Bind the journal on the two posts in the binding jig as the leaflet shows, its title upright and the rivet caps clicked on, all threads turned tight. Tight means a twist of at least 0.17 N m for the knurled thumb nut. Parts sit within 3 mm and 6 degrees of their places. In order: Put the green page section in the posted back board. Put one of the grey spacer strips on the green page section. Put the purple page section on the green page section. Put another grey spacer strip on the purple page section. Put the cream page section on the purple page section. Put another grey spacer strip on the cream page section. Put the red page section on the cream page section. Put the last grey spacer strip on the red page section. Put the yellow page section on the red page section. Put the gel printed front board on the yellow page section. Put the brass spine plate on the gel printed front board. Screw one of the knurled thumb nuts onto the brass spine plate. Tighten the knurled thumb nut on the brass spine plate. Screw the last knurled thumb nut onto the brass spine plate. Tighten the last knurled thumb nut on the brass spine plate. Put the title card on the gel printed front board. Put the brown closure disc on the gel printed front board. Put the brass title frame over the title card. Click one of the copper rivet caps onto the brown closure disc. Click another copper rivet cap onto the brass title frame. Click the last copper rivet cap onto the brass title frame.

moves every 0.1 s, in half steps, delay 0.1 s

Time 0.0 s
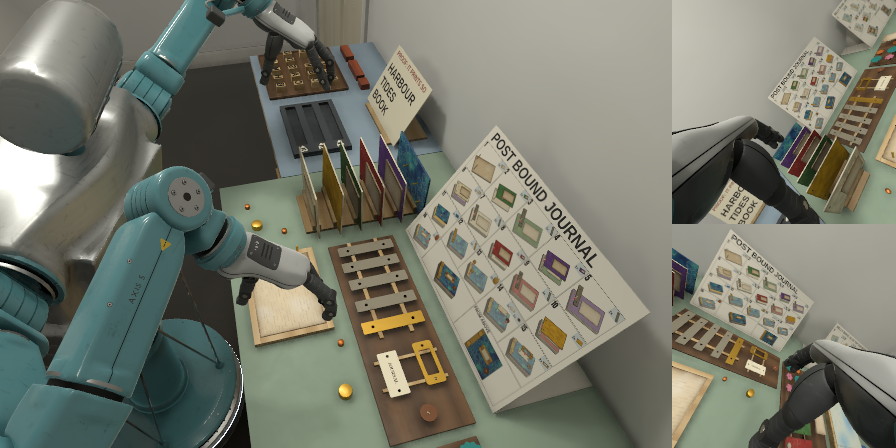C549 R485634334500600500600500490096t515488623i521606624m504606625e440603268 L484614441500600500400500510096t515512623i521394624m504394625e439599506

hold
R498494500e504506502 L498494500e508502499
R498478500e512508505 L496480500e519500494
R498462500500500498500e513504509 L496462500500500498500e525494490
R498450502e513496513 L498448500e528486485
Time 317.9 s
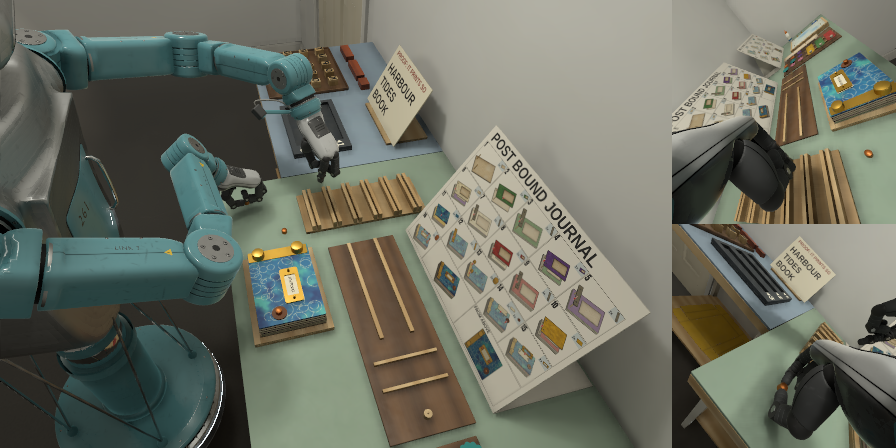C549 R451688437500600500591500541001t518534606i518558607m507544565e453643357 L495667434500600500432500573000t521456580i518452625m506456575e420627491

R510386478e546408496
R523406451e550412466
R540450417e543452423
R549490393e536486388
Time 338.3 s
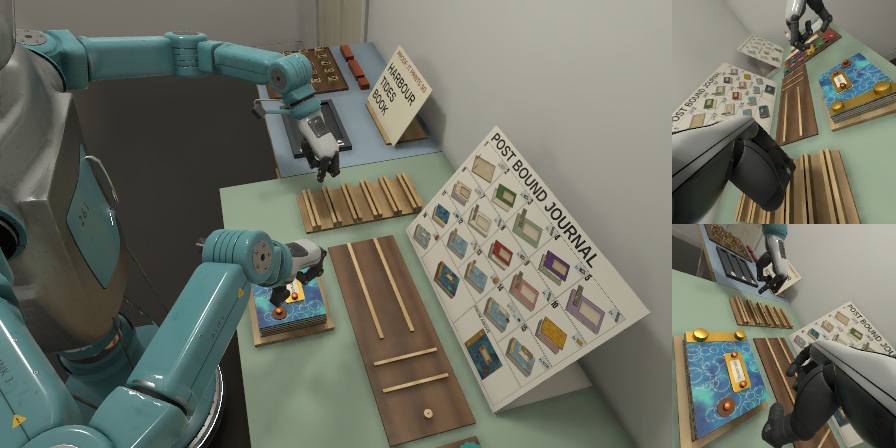C549 R489659354500600500562500579028t516517607i517577608m507544574e442612270 L495667434500600500432500573000t521456580i518452625m506456575e420627491

R507492481
hold
hold
hold
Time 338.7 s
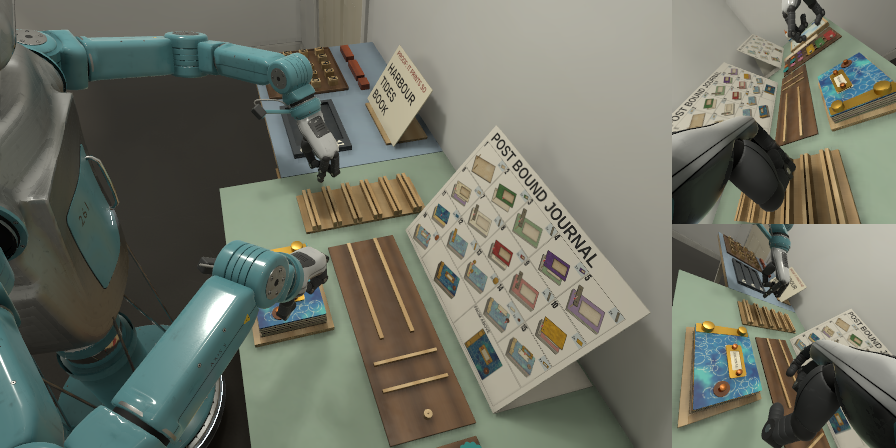C549 R490658352499600500558500581028t516517607i517577608m507544574e441612269 L495667435500600500432500573000t521456580i518452625m506456575e420627491

hold
hold
hold
hold
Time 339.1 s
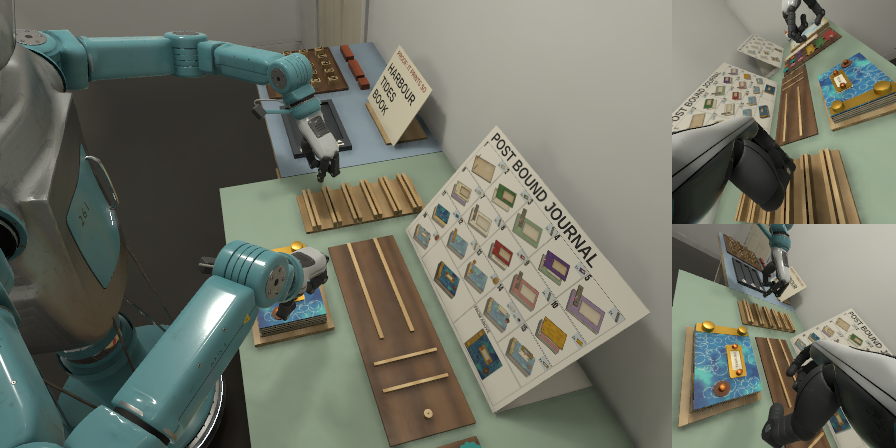C549 R490658352499600500558500581028t516517607i517577608m507544574e441612269 L495667435500600500432500573000t521456580i518452625m506456575e420627491

hold
hold
hold
hold
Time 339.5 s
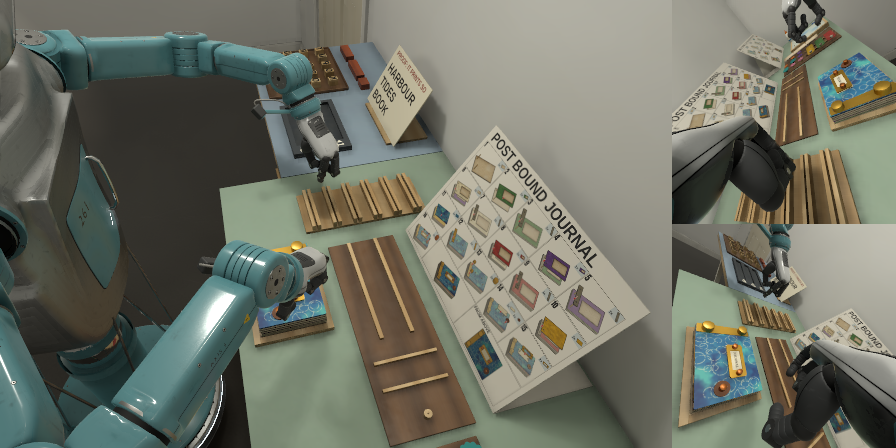C549 R490658352499600500558500581028t516517607i517577608m507544574e441612269 L495667434500600500432500573000t521456580i518452625m506456575e420627491

done
